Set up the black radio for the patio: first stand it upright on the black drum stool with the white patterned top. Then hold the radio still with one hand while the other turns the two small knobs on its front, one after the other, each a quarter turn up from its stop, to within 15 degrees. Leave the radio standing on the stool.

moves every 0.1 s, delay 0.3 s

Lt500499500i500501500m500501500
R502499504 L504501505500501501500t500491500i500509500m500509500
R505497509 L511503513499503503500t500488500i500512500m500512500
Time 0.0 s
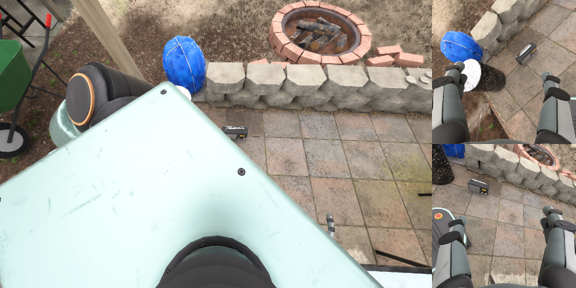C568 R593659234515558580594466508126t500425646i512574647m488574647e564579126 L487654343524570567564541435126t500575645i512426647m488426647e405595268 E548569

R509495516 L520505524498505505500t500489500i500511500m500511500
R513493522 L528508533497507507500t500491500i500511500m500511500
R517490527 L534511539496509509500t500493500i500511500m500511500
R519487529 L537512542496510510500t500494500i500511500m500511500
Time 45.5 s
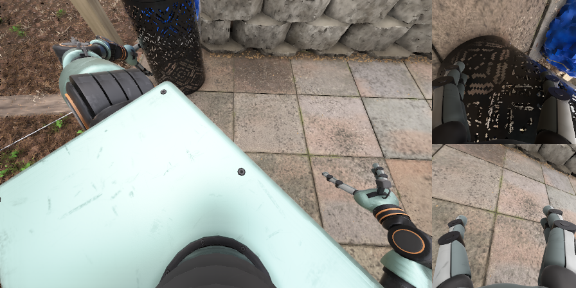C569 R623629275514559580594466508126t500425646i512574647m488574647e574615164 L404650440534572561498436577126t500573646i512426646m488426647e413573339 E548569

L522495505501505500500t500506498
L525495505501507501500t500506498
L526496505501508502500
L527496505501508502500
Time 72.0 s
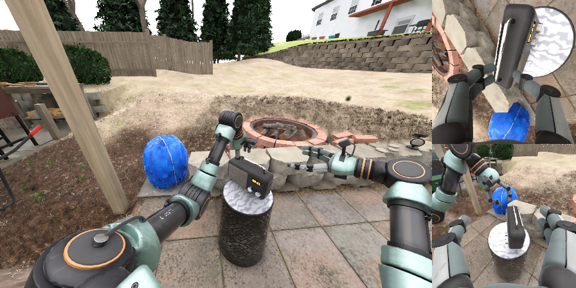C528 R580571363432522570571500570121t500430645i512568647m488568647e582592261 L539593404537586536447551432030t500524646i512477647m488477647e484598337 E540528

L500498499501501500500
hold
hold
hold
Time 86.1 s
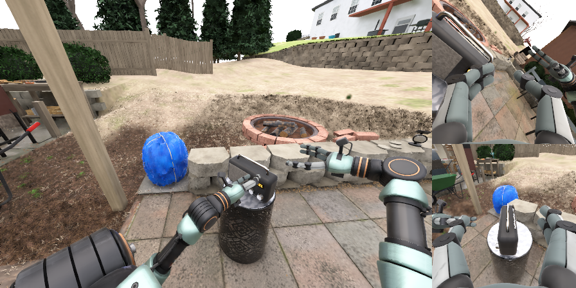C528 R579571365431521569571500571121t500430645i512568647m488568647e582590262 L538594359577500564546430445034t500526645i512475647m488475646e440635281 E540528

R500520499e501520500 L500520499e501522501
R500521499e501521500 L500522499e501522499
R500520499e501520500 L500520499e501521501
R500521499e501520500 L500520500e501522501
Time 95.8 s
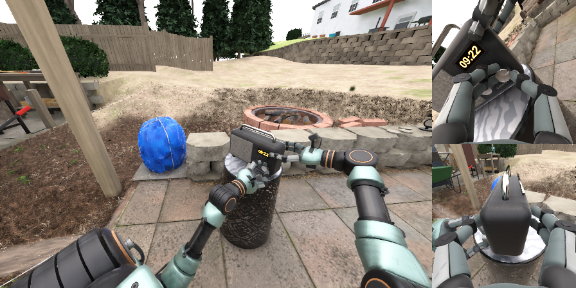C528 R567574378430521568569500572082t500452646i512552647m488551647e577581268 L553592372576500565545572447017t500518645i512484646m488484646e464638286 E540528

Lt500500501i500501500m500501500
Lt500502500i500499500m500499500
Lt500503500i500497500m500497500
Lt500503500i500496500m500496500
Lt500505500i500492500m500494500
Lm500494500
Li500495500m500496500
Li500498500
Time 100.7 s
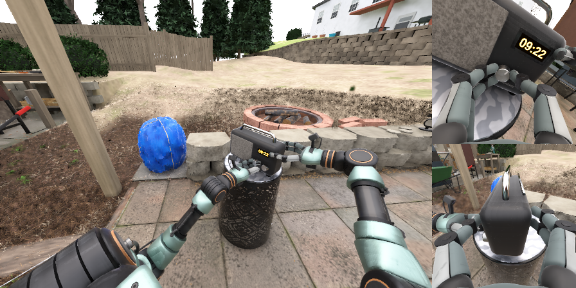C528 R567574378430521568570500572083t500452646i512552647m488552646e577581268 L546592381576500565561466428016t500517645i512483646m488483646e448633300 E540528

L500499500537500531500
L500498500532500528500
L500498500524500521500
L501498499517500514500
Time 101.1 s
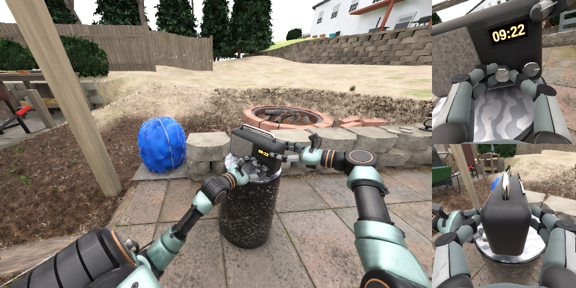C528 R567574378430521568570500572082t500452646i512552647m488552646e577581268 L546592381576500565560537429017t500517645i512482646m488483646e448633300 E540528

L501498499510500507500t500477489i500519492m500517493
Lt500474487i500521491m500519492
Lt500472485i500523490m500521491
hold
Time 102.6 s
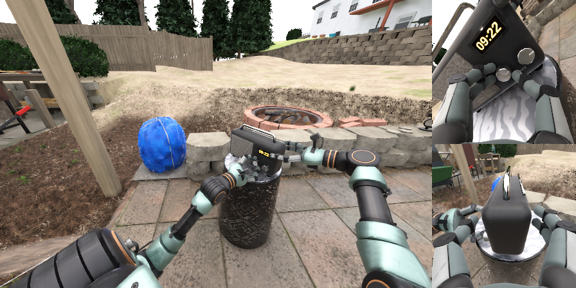C528 R567573378429521568569500572095t500446646i512558647m488558647e577581267 L545592380576500565545573448027t500523645i512478646m488479646e448633300 E540528

R525491475 L475499478
R527491472 L473499477
R526491473 L474499477
R524492476 L477499479
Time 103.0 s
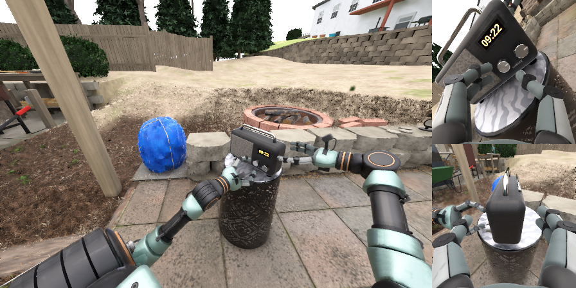C528 R574571371430521568569500572112t500435646i512564647m488565647e580585265 L538592374576500565544573448039t500529645i512472646m488473646e436630300 E540528

R519493482 L481499484
R514495487 L487498488
R508496491 L493498492
L497498497500500499500
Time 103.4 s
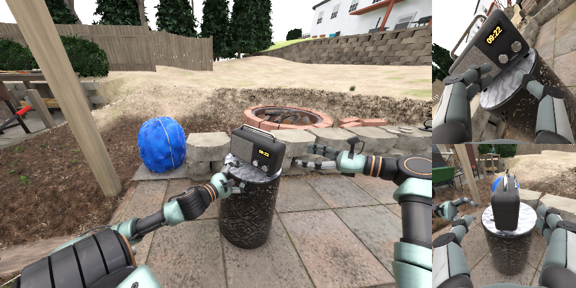C528 R585568361430521568569500572113t500435646i512564647m488565647e586589261 L528592366576500565544573448039t500529645i512472646m488473646e412614304 E540528

hold
L499499500
hold
hold
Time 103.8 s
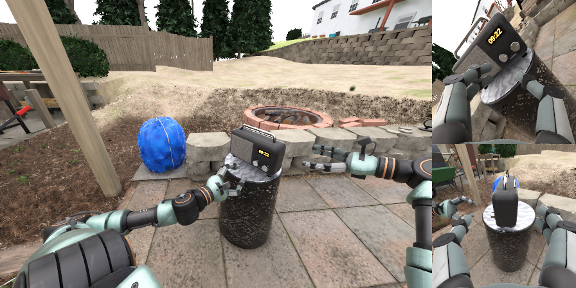C528 R588567358429521568569500572113t500435646i512564647m488565647e589589259 L525592363576500565545573448039t500529645i512472646m488473646e404601308 E540528

R500499499 L500499499t500501500i500499500m500498500
R502499496 L502500497500500502500t500510500i500490500m500490500
R504500492 L505500494499501505500t500518500i500482500m500482500
R507500489500501500500 L508501491499502507500t500525500i500475500m500475500
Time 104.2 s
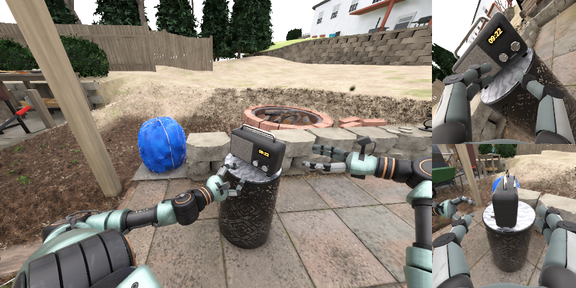C528 R588567358429521568569500572113t500435646i512564647m488565647e589589259 L525592363576500565545573448039t500529645i512472646m488473646e403601309 E540528

R508500487 L511502488499504508500t500526500i500472500m500472500
R510500483500501500500 L516503486500506509500t500529500i500476500m500474500
R511501480500501500500 L520504484500507510500t500523500i500481501m500481501
R512501478500501500500 L525504482500509510500t500515499i500487500m500488500
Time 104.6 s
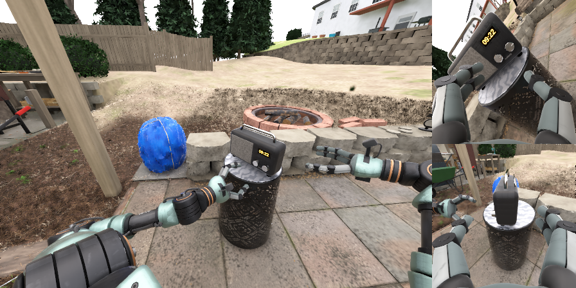C528 R590568355430521568570500572113t500435646i512564647m488565647e590591258 L528593361577506564538575446078t500548646i512453647m488453647e406606307 E540528

R512500476500501500500 L528503481500511511500t500505499i500491499m500492499
R512500475500501500500 L532504484500513511500t500501500i500496499m500496499
R512499474500501500500 L536505487500514512500
R511498474500501500500 L538506492499513513500
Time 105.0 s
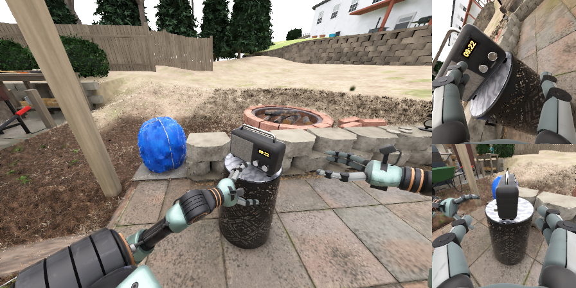C528 R594568347431521569571500570113t500435646i512564647m488565647e592596253 L537595354582517555522579442126t500575646i512429647m488429647e423625298 E540528

R509498473500502500500 L541506495499512514500m500499500
R509498472500502500500 L545507500498511516500
R509499473500502500500 L545509504497510517500
R509498473500503500500 L544510508496508518500
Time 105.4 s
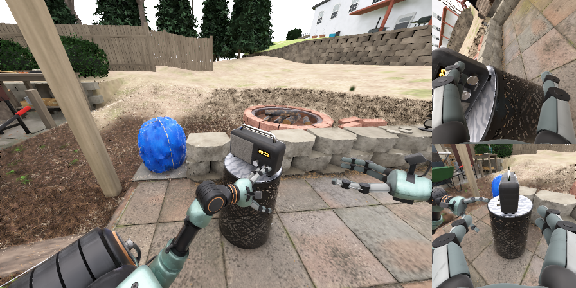C528 R599568337433521571573500569113t500435646i512564647m488565647e596601247 L552598349586532539497580440126t500575646i512427647m488427646e455636291 E540528

R509498473500503500500 L542511511496507518500
R509498474500504500500 L541510512497505519500
R508498476500504500500 L537512513497504519500
R507498478501505500500 L534512513497503518500
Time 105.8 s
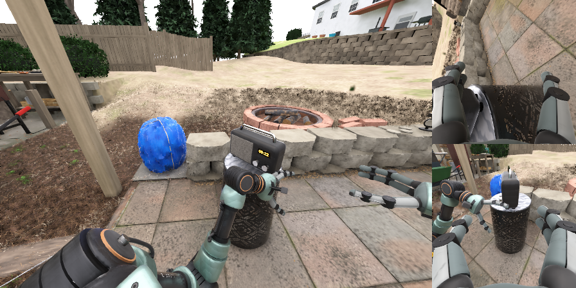C528 R603568325436521574576500565113t500435646i512564647m488565647e600606238 L571603351580554525470573439126t500575646i512427647m488426646e489631291 E540528

R507498481500505500500 L531514514498502517500
R507498485500504500500 L527514513499501516500
R506499487500503500500 L524515512499500516500
R504499490501502500500 L520517513499500516500
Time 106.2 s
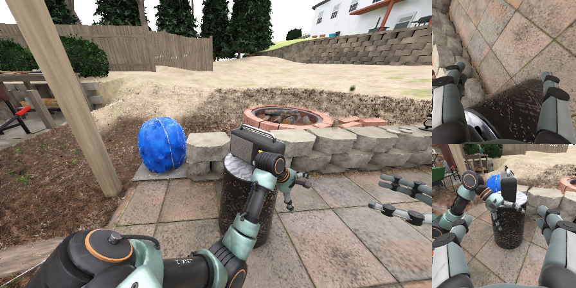C528 R607567316441521578580500560113t500435646i512564647m488565647e605610227 L586609357564574518448559438126t500575646i512427647m488426646e508618298 E540528

R503499493 L517518512500500516500
R501499496500501500500 L512520511501499515500
R500499498 L508524509502498516500
L501529509504498516500
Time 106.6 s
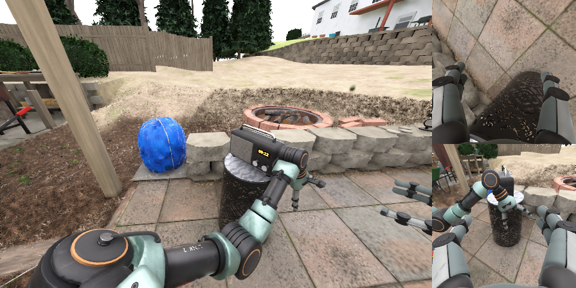C528 R609567311445521581582500557113t500435646i512564647m488565647e607611220 L595616362545588516435544438126t500575646i512427647m488426646e517605304 E540528

L495533508505498517500
L488539506506498518500
L481542504507498518500
L474544501507499517500
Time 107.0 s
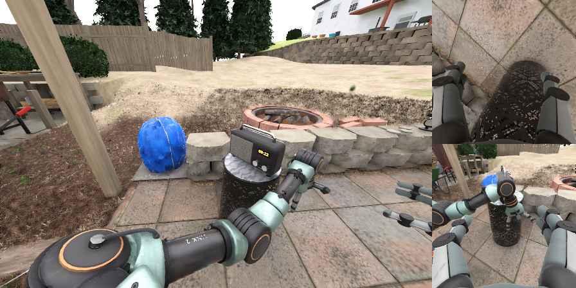C528 R610567310445521581583500556113t500435646i512564647m488565647e608611218 L597627366523595520428530438126t500575646i512427647m488426646e522594308 E540528

L470544500507500517500
L470542499505501516500
L474536498503501514500
L480526498501501511500
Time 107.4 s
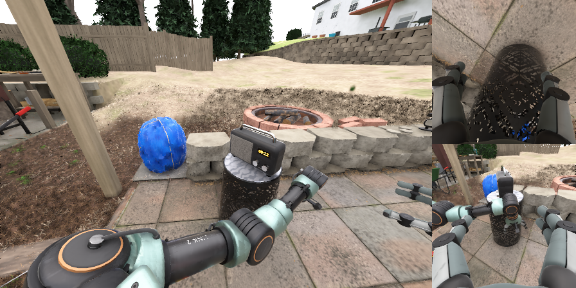C528 R610567310445521581583500556113t500435646i512564647m488565647e608611218 L588645368498596529423517438126t500575646i512427647m488426646e524593306 E540528

L487516499500501507500
L493507500500501504500
hold
hold
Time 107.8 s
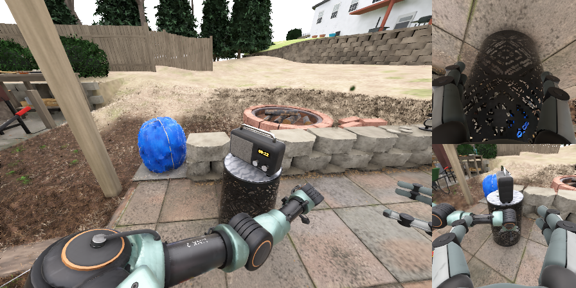C528 R610567310445521581583500556113t500435646i512564647m488565647e608611218 L578659367481593532420504440126t500575646i512427647m488426646e523596305 E540528

hold
hold
hold
R499499501
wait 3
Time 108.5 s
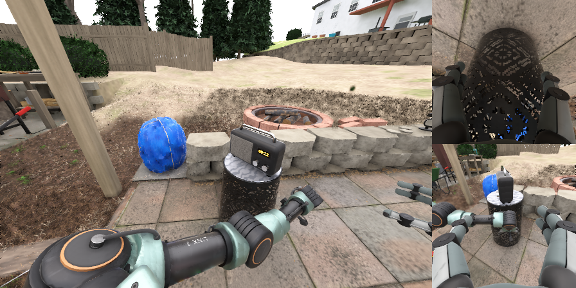C528 R610567310445521581583500556113t500435646i512564647m488565647e608611218 L577660367479592533420502440126t500575646i512427647m488426646e523595306 E540528

R499500500 L499501499
R499506500e499507501 L499506499e500506501
R499515500e499516501 L499514500e500514501
R499523500e499523500 L499523500e500519502
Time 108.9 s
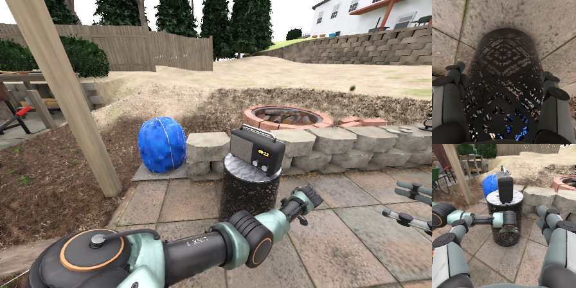C528 R610567311445521581583500556113t500435646i512564647m488565647e608611219 L577660367479592533420502440126t500575646i512427647m488426646e523595306 E540528

R499525500e498524499 L499525500e501518503
R499523500e499523500 L499522500e500518502
R499521500e500522500 L499520500e500519502
R499519500e500521501 L499519500e500519501
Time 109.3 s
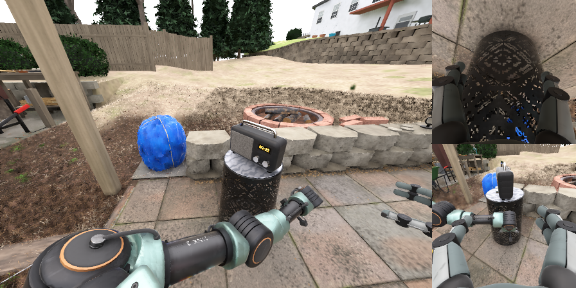C528 R610569311445521581583500556113t500435646i512564647m488565647e607610219 L577662367479592532420502440126t500575646i512427647m488426646e523593306 E540528

R499519499e500520501 L499519499e500520501
R500519499e500520501 L500519499e500519501
R500517500e501520502 L500518499e500522500
R499512500e502516504 L499512500e499522499
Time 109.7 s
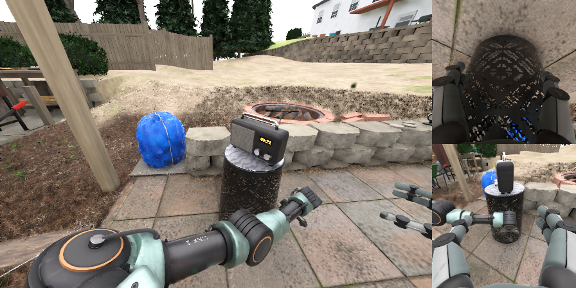C528 R609569311445521581583500556113t500435646i512564647m488565647e607611218 L577662367479592532420502440126t500575646i512427647m488426646e523593306 E540528

hold
hold
hold
R500500500
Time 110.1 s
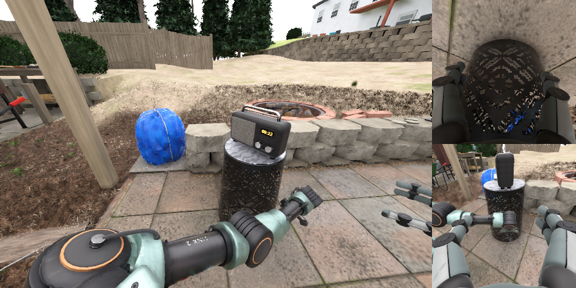C528 R610568311445521581583500556113t500435646i512564647m488565647e608611219 L577660368479592533420502440126t500575646i512427647m488426646e523594306 E540528

hold
hold
L498499501
L496500503501500501500
L494500506503500501500
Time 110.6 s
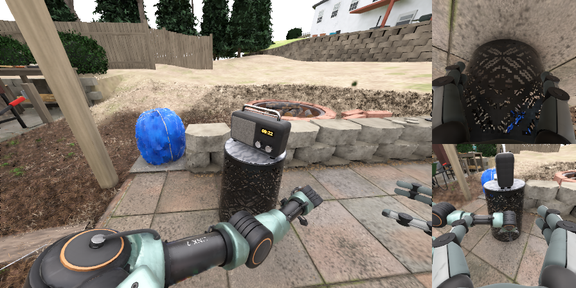C528 R610568311445521581583500556113t500435646i512564647m488565647e608611219 L577660367479592533420502440126t500575646i512427647m488426646e523595306 E540528

L493500507504500502500
L492500508504500502500
L493500508503499502500
L491500508
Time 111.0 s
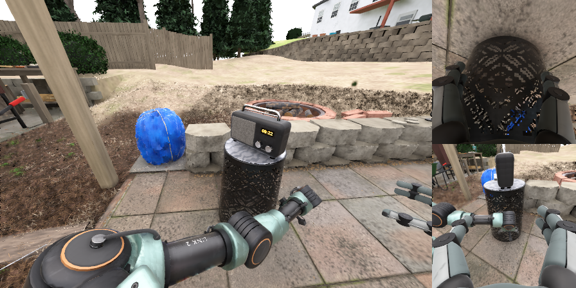C528 R610568311445521581583500556113t500435646i512564647m488565647e608611219 L575661369477591535420503440126t500575646i512427647m488426646e523595306 E540528

L488499508
L483499510
L477499515m500502501
L472498519m500506503
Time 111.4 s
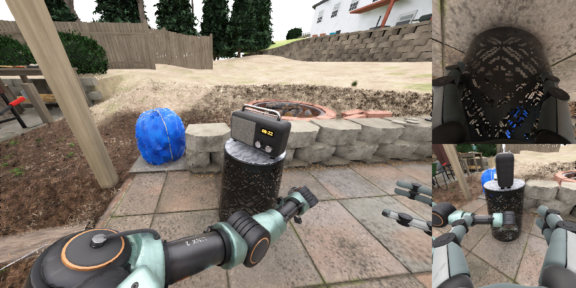C528 R610568311445521581583500556113t500435646i512564647m488565647e608611219 L573661372475589537420503440126t500575646i512427647m488425646e522596307 E540528

L469497522m500511505
L469497521t500497501m500518508
L471497518t500496501m500524511
L475498515m500528512
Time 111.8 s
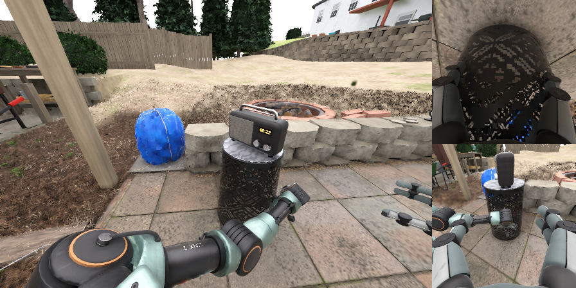C528 R609568311445521581583500556113t500435646i512564647m488565647e607611219 L566662375476590537418502443126t500577645i512427647m488411639e518603305 E540528

L482498511503494499500t500495502m500532513
R500499499 L492499507505492498500m500535514
L500501504507490496500m500538514
L504503504508489494500t500495502m500540513
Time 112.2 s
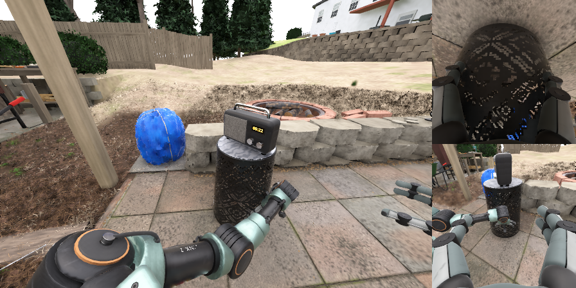C528 R609568311445521581583500556113t500435646i512564647m488565647e607611219 L559661380477590537418502443126t500577644i512427647m488409638e513609306 E540528

L504505505509488493500t500495502m500538511
R499499500 L503507507509487493500m500535509
R499499500 L502508509510487493500m500532508
L501509510510487493500t500501500
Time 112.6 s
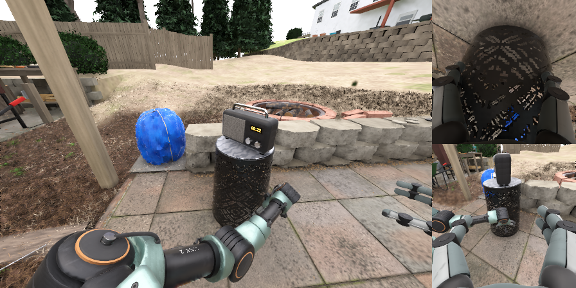C528 R610568311445521581583500556113t500435646i512564647m488565647e608611219 L562662381479588543422512438126t500576645i512427647m488422645e513609305 E540528

L500511512510487492500t500503499m500523505
L499511513509487492500m500517503
R499499500 L498510513508487493500t500502499m500513502
L497509514507487494500m500508502
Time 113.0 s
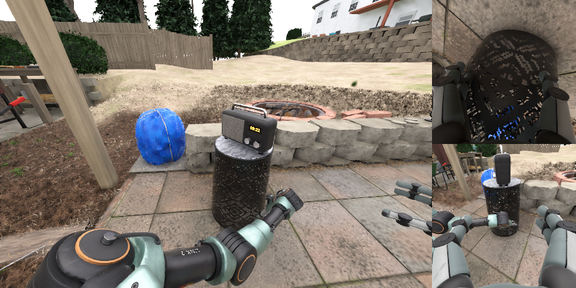C528 R610568311445521581583500556113t500435646i512564647m488565647e608611219 L567664384483582554433530432123t500572647i512427647m488437650e514609303 E540528

L494508514507488494500m500504501
L490508515506489494500m500499500
L486507516504491495500m500496499
L482504516501492497500m500494499
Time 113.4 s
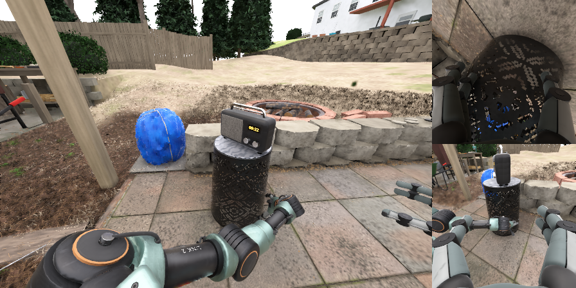C528 R610568311445521581583500556113t500435646i512564647m488565647e608611219 L570667387484577562445545430122t500575646i512427647m488443651e516607304 E540528

L478501516499492499500m500493499
L475498519499491500500m500495499
L471497521500491499500m500497499
L468497523500490499500m500501500
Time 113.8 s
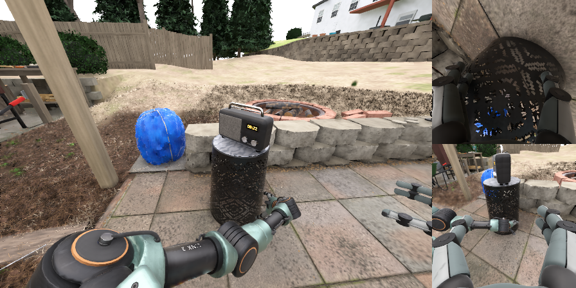C528 R610568311445521581583500556113t500435646i512564647m488565647e608611219 L568669391484574566451552430126t500575646i512427647m488434649e516606306 E540528

L465498523500489498500
R500499500 L463497524501488498500m500509503
L461498524501488498500m500512505
L460498524500487498500m500515506
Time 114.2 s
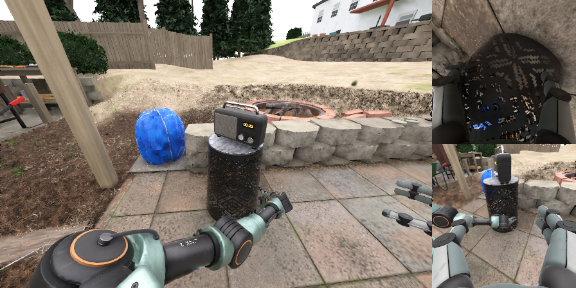C528 R609568311445521581583500556113t500435646i512564647m488565647e608611219 L560670397480574564454550427126t500575645i512427647m488420644e513605310 E540528

L461499522500487497500m500518507
L460500521500487497500m500521508
L461500519500488498500m500522508
L462500518500488498500m500524509
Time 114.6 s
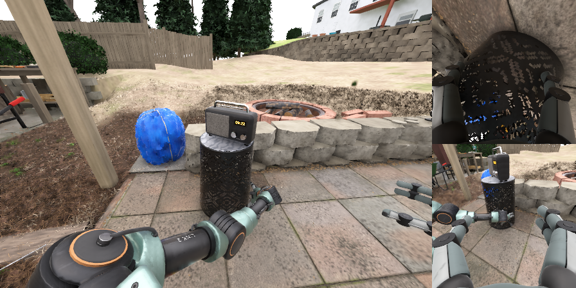C528 R610568311445521581583500556113t500435646i512564647m488565647e608611219 L549669405474574562459550424126t500575645i512427647m488416642e509606315 E540528

L464501515500488497500m500526509
L467501513500489497500m500527510
L472502509500490498500m500528510
L480502505m500529509
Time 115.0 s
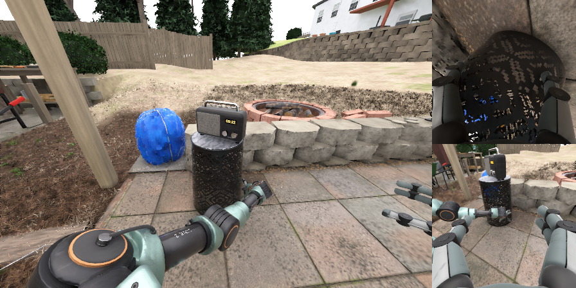C528 R610568311445521581583500556113t500435646i512564647m488565647e608611219 L539669412470574561465551421126t500575645i512427647m488418642e505605319 E540528

Lm500529509
R499499500 L489503499m500530509
L495504496m500527507
R499499500
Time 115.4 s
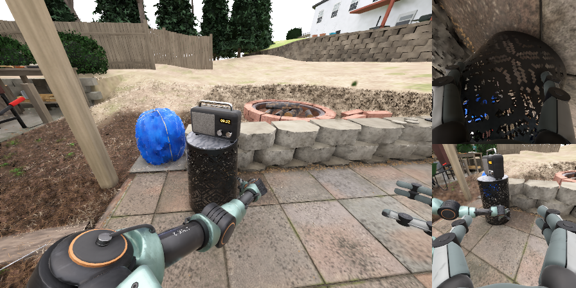C528 R610568311445521581583500556113t500435646i512564647m488565647e608611219 L533668416467573560468552421126t500575645i512427647m488422645e503605321 E540528

R500499499 L496502498m500518504
L496502498m500514503
Lm500512503
L494502498m500509502
